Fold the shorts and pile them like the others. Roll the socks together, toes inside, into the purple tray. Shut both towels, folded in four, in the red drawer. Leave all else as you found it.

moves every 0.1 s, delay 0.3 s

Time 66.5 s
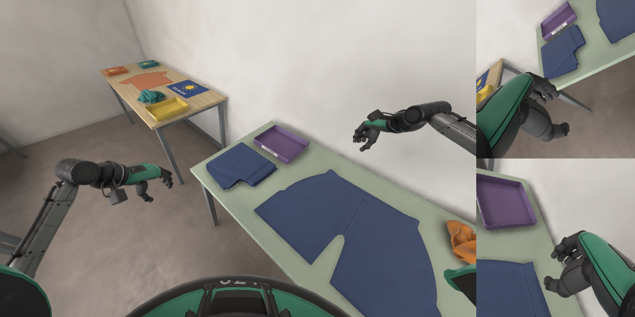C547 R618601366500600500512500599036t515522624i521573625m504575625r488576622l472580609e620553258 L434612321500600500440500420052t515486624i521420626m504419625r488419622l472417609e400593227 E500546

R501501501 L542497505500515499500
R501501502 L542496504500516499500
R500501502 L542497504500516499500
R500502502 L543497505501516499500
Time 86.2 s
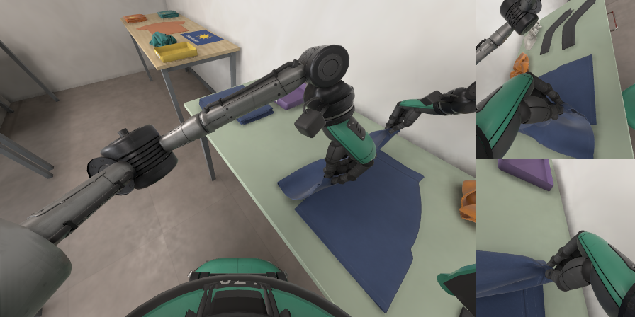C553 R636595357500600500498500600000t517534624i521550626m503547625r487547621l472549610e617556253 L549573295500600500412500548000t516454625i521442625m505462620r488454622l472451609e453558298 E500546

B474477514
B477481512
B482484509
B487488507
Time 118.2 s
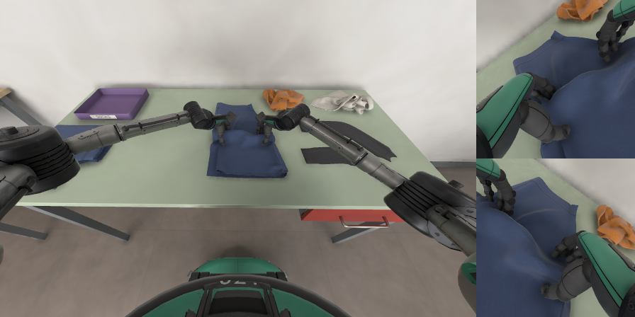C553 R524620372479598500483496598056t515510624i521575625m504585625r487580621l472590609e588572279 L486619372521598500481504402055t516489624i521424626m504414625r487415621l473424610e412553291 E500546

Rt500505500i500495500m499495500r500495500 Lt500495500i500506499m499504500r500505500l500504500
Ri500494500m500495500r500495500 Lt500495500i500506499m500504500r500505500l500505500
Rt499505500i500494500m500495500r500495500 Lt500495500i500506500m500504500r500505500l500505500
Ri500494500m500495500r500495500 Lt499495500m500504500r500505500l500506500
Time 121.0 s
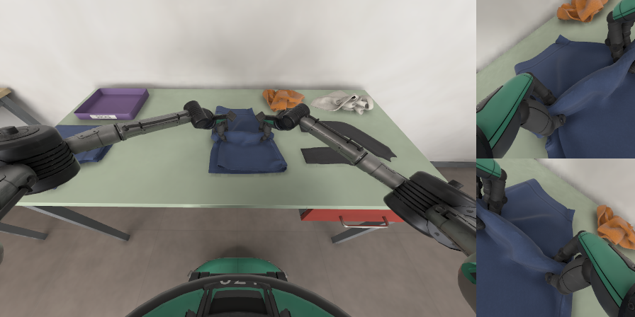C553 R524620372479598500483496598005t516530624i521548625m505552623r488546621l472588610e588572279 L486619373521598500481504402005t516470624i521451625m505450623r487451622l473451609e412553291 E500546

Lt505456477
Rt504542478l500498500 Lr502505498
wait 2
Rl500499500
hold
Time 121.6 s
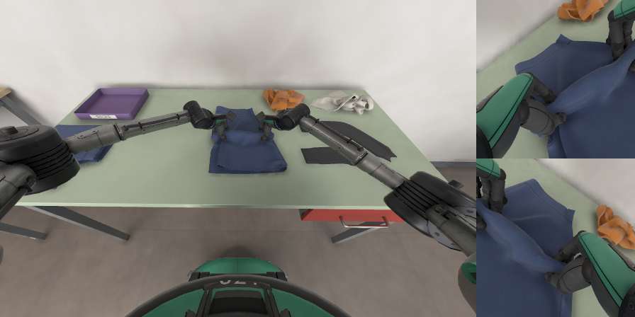C553 R524620372479598500483496598004t516530624i521548625m505551623r488545621l472585610e588572279 L486619373520598500481504402004t517468624i522449626m507449624r488453621l473451609e412553291 E500546

Rl500499500
Rl500499500
hold
Rl500499500
hold
hold
Rl500499500
hold
hold
Rl500499500
hold
hold
Rl500499500
hold
hold
hold
Rt504543478l500499500
hold
Rm500491496
hold
Rl501499500
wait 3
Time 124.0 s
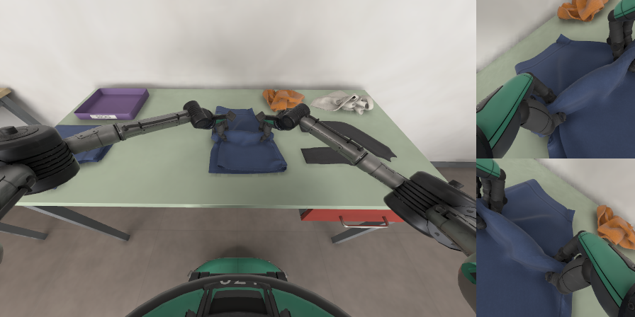C553 R524620372479598500483496598004t516531624i521549625m503551623r488545621l472579610e588572279 L486619373520598500482504402004t517468624i522449626m507449624r488453621l473451609e412553291 E500546

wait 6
R502502500 L500503500
R502499500 L500500500
R501495500m502490495 L500496500
R501490500 L499491499
R501487499 L499487499
R501485499 L500485499
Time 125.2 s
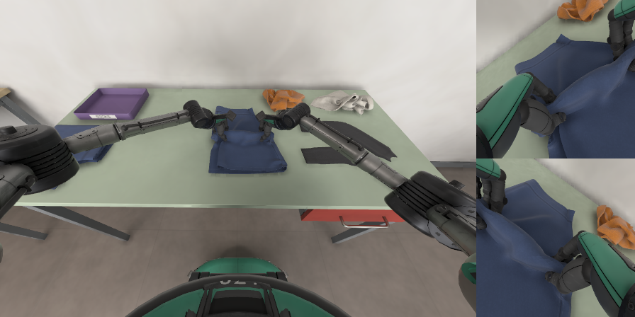C553 R524619372479598500483496598004t516531624i521549625m503551624r488545621l473578610e589572278 L486618372520598500482503402004t517468624i522449626m507449624r488453621l473451609e412553291 E500546

R500484499 L500485499
R500484500 L500485500
R500485500 L500486500
R500486499 L500486499e497491501
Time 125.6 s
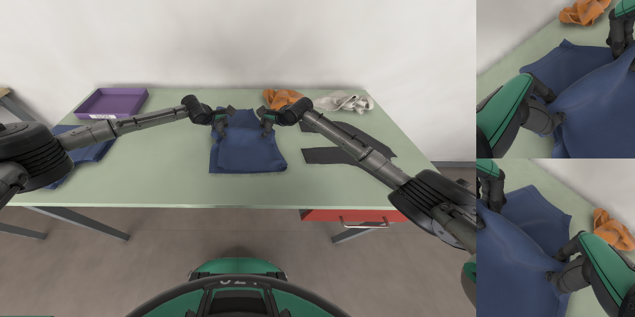C553 R525614371480598500483497599003t517531624i521549625m507551624r488544620l473578610e590571278 L486613372520598499482503402004t517468624i522449626m507449624r488453621l473451609e410551290 E500546

R500487499 L500487499
R500488499 L500488500
R500490499 L500491500
R500493499 L500493499
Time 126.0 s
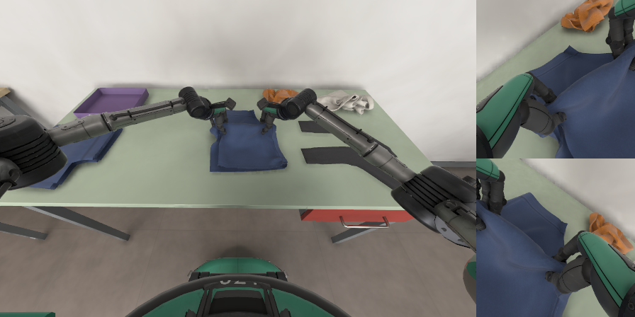C553 R524608371480598500483497599003t517531624i521549625m507551624r488544620l473578610e590569279 L486607371520598500482503402004t517468624i522449626m507449624r488454621l473451609e409548290 E500546

R500496500
hold
hold
hold
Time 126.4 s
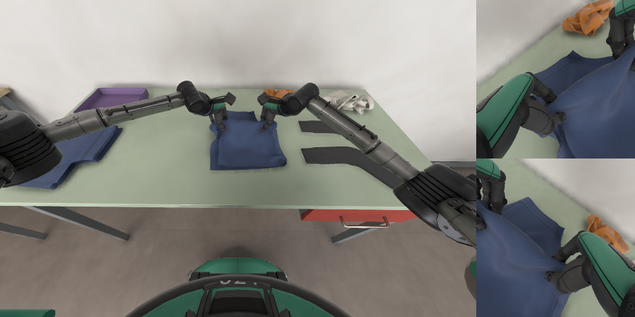C553 R524604371479598500483497599003t517531624i521549625m507551624r488544620l473578610e591568280 L486604371520598499482503402004t517468624i522449626m507449624r488454621l473451609e408546290 E500546

R500496498 L500495499
R500491497 L500490498
R501484496 L500483497
R500480495 L499480495
R500477495 L499477495
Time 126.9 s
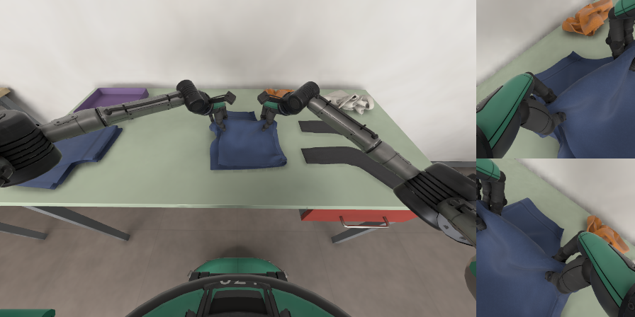C553 R524603370480598500483497599003t517531624i521549625m507551624r488544620l473578610e591568280 L486603371520598499482503402004t517468624i522449626m507449624r488454621l473451609e408546290 E500546

R500476495 L500476495
R500475494e505489503 L500476494
R500476494 L500476494
R500478495 L500478495e496488499
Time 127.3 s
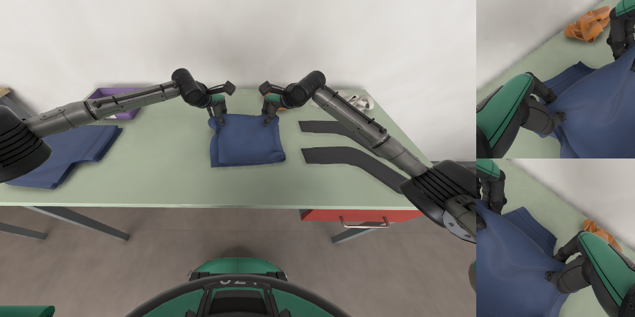C553 R524595369479598500483496599003t517531624i521549625m507551624r488544620l473578610e592566280 L486594369520598500482503402004t517468624i522449626m507449624r488454621l473451609e406544290 E500546

R500481495 L500481496
R500484496 L500484497
R500489497 L500489497
R500494499 L500494498
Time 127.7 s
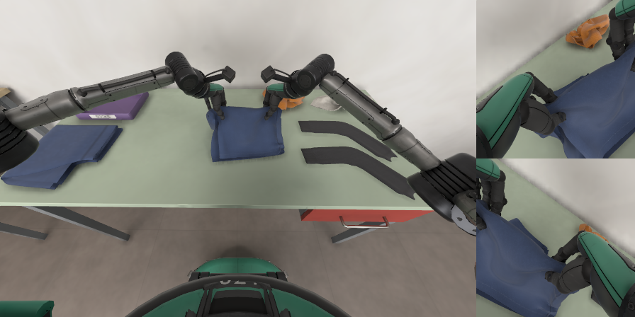C553 R524585367479598500484496599003t517531624i521549625m507551624r488544620l473578610e594562281 L486585367520598500482504402004t517468624i522449626m507449624r488454621l473451609e404540290 E500546

hold
L500499500
hold
hold
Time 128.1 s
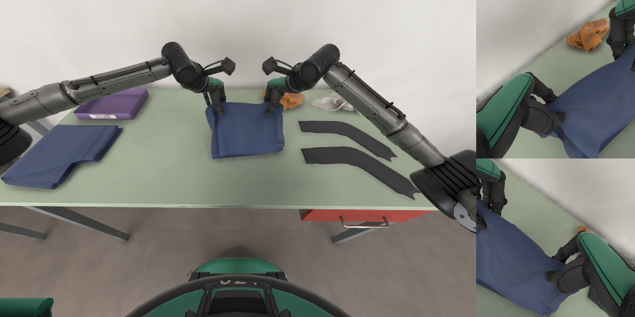C553 R524582366479598500483497599003t517531624i521549625m507551624r488544620l473578610e594561282 L486581366520598500482503402004t517468624i522449626m507449624r488454621l473451609e404537289 E500546

hold
R500499499
hold
R500499499
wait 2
R500498499
R500494499e498498499 L500494499e501503498
R500487500e495495498 L500487499e502504497
R500480500501500500500e492490496 L500480499501500500500e504500495
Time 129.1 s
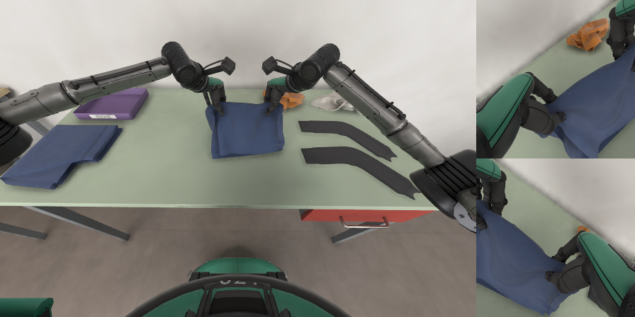C553 R524581366479598500483497599003t517531624i521549625m507551624r488544620l473578610e594560282 L486581366520598499482503402004t517468624i522449626m507449624r488454621l473451609e404537289 E500546

R500476498e492485496 L500476499e506496495
R500470499e491482497 L500471499e507492495
R500475499e492482497 L500475499e506490496
R500479500e494482497 L500479500e506488496
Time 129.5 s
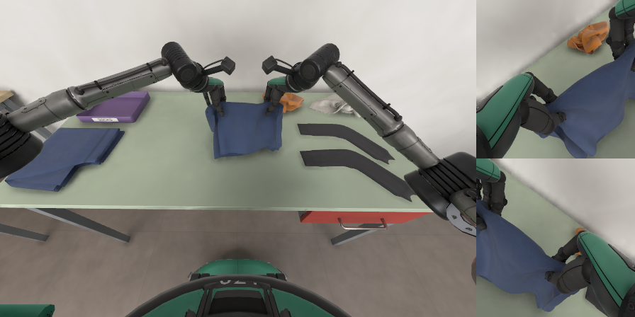C552 R524581367479598500483496599003t517531624i521549625m507551624r488544620l473578610e593563282 L486581368520598500482504402004t517468624i522449626m507449624r488454621l473451609e405542290 E500546

R500480500e495482497 L500481500e505488496
R501480500e495482497 L500481500e505488496
R500480499e495482497 L500480499e505487496
R500480499e495481497 L500479499e505486496
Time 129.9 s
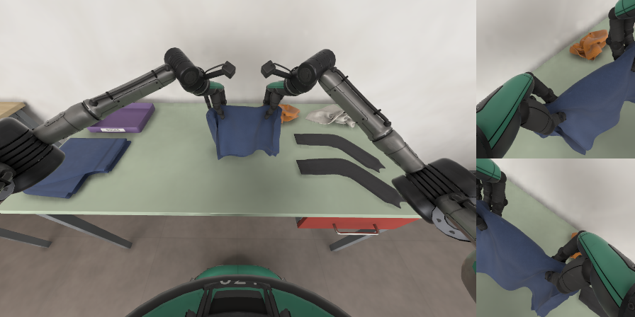C550 R524580370479598501483496599003t517531624i521549625m507551624r488544620l473578610e589565285 L486580371520598500482504402004t517468624i522449626m507449624r488454621l473451609e407548291 E500546

R500480500e495481497 L500480499e506486496
R500480500e495480497 L500479500e506486497
R500479500e494481498 L500479500e507487497
R500479500e494482498 L500480500e507487497
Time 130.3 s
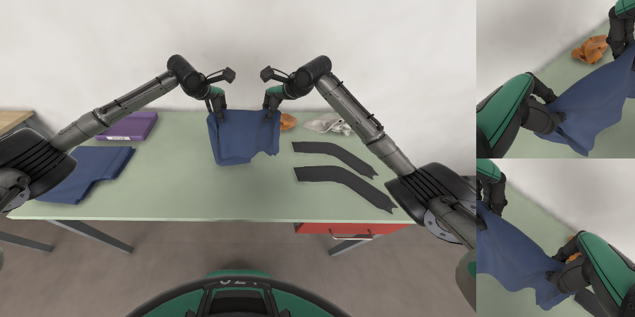C549 R524581373479598501483496599003t517531624i521549625m507551624r488544620l473578610e587567286 L486581374520598500482504402004t517468624i522449626m507449624r488454621l473451609e409552292 E500546

R500481500e494483498 L500482499e507489497
R500485499e494485497 L500485499499500500500e507491496
R500490500e494490497 L500491500e508497496
R500496500e495497498 Le506502497
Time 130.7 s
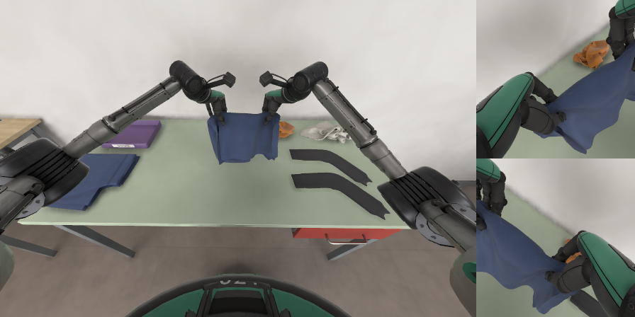C548 R524582375479598501483496599003t517531624i521549625m507551624r488544620l473578610e585567287 L486582376520598500482504402004t517468624i522449626m507449624r488454621l473451609e412555293 E500546

hold
hold
hold
hold
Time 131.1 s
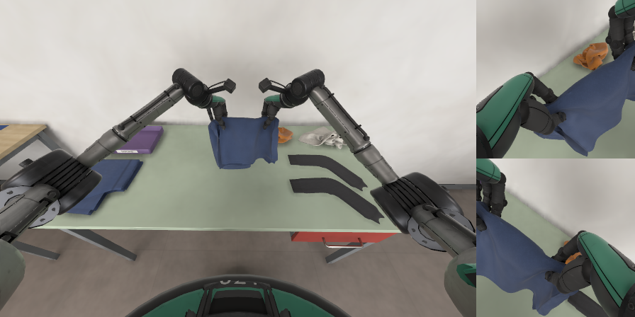C547 R524586377479598500483496599003t517531624i521549625m507551624r488544620l473578610e583572287 L486586377520598499482503402004t517468624i522449626m507449624r488454621l473451609e415562293 E500546

hold
hold
hold
R501499500499500500500
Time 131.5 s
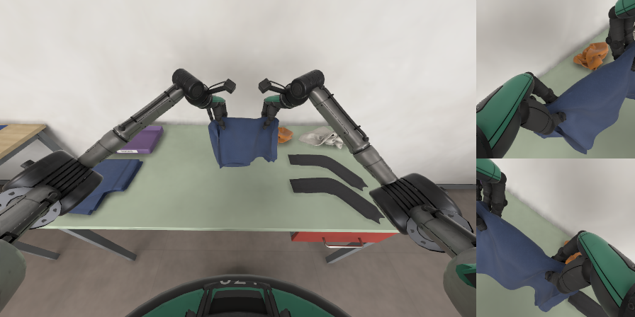C547 R524585377479598500483496599003t517531624i521549625m507551624r488544620l473578610e583572287 L486586377520598499482503402004t517468624i522449626m507449624r488454621l473451609e415562293 E500546

hold
hold
R500498499
hold
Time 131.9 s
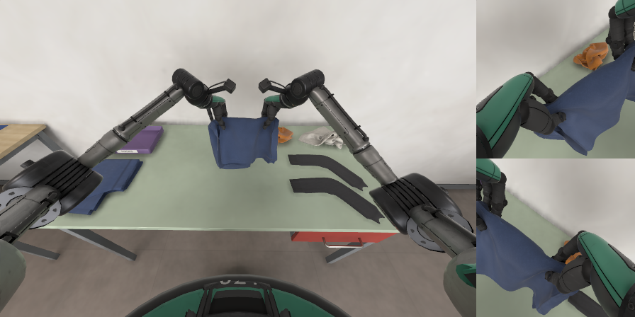C547 R524585377479598500483497599003t517531624i521549625m507551624r488544620l473578610e583572287 L486585377520598499482503402004t517468624i522449626m507449624r488454621l473451609e415562293 E500546

hold
L500499499
hold
hold
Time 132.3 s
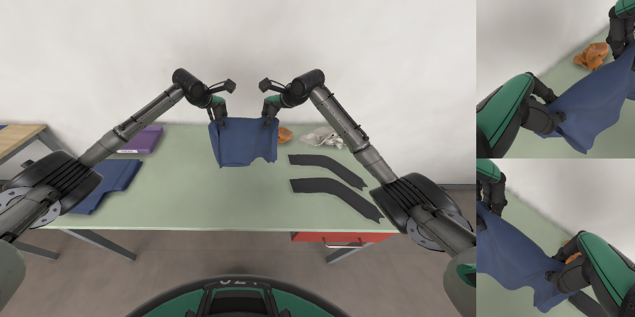C547 R524585376479598500483497599003t517531624i521549625m507551624r488544620l473578610e583571287 L486585377520598499482503402004t517468624i522449626m507449624r488454621l473451609e415562293 E500546

hold
hold
hold
hold
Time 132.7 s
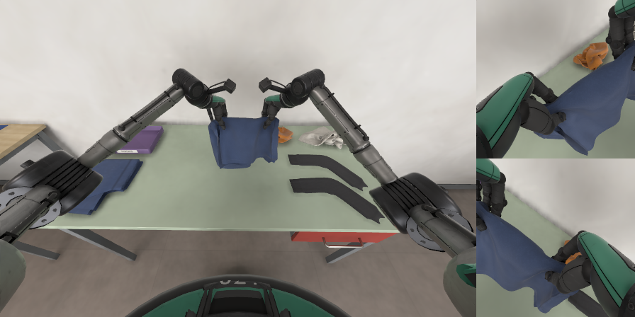C547 R525585376479598500483497599003t517531624i521549625m507551624r488544620l473578610e583571287 L486585377520598499482503402004t517468624i522449626m507449624r488454621l473451609e415562293 E500546

hold
hold
hold
hold
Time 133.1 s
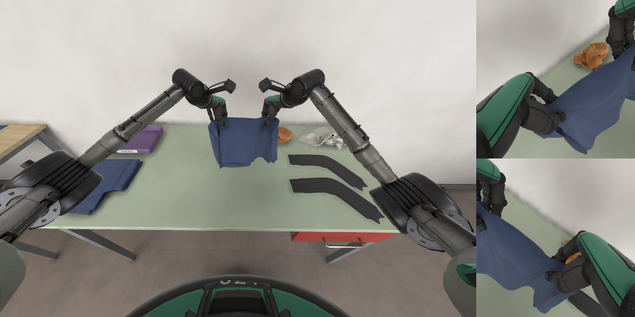C547 R525585376479598500483497599003t517531624i521549625m507551624r488544620l473578610e583571287 L486585377520598499482503402004t517468624i522449626m507449624r488454621l473451609e415562293 E500546

hold
hold
hold
hold
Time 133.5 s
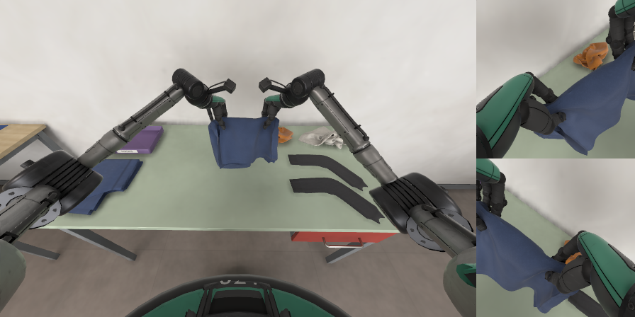C547 R525585376479598500483497599003t517531624i521549625m507551624r488544620l473578610e583571287 L486585377520598499482503402004t517468624i522449626m507449624r488454621l473451609e415562293 E500546

hold
hold
hold
hold
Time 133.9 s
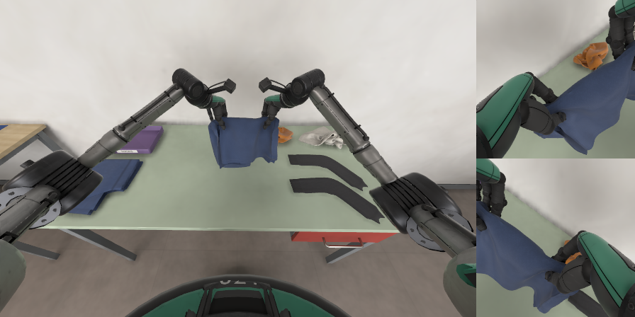C547 R525585376479598500483497599003t517531624i521549625m507551624r488544620l473578610e583571287 L486585377520598499482503402004t517468624i522449626m507449624r488454621l473451609e415562293 E500546

hold
hold
hold
hold
